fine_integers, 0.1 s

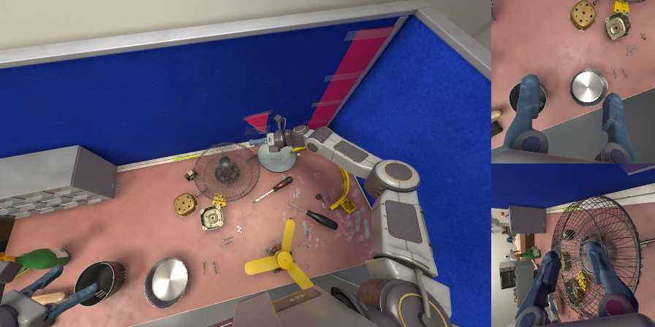R 542 -155 173, 39 80 -47, 25 -58 -78, 30. L 241 342 342, 36 -22 -91, -62 -78 -5, 72. Base. Head -17 66. Camera 217 -17 750, 39 -12 -91, -29 -96 0
54203,-15458,17291,-21069,-472,-5847,2961,24054,34178,34246,28080,-9991,6421,7200,0,0,0,-2918,11487

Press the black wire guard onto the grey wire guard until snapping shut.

53182,-13195,19026,-22266,-3840,-6269,1961,24045,34186,34256,28088,-9992,6417,7200,-4,1,-1,-2914,11487
